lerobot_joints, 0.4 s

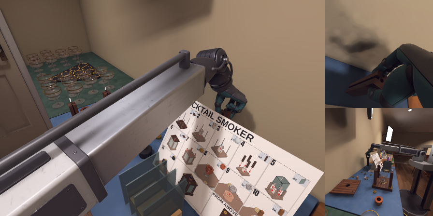R joints 2 95 283 -18 -69 33, 893 -65 1058, -9 2 -100, 84 -54 -9, 22, tips 15 27 122, 24 64 123, 6 64 123, -8 28 65, -17 31 56. Torso joints 706. Base. Camera 337 -225 1457, 64 52 -56, 61 -79 -2
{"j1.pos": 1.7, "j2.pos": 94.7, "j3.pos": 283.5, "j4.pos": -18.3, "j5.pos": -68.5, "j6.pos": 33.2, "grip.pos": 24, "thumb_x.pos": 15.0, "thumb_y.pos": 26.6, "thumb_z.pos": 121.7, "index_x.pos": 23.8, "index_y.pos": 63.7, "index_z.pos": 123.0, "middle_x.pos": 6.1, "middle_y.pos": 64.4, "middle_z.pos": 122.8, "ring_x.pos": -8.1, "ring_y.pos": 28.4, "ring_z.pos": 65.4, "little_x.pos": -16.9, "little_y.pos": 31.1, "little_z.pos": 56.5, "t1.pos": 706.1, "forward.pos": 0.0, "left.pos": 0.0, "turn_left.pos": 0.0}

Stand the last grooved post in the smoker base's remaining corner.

{"j1.pos": 1.7, "j2.pos": 101.7, "j3.pos": 296.8, "j4.pos": -17.6, "j5.pos": -75.2, "j6.pos": 30.9, "grip.pos": 8, "thumb_x.pos": 19.1, "thumb_y.pos": 53.5, "thumb_z.pos": 110.8, "index_x.pos": 22.1, "index_y.pos": 49.0, "index_z.pos": 119.1, "middle_x.pos": 5.5, "middle_y.pos": 51.5, "middle_z.pos": 117.6, "ring_x.pos": -8.2, "ring_y.pos": 28.3, "ring_z.pos": 62.7, "little_x.pos": -16.5, "little_y.pos": 31.3, "little_z.pos": 56.9, "t1.pos": 706.1, "forward.pos": 0.0, "left.pos": -0.1, "turn_left.pos": 0.0}
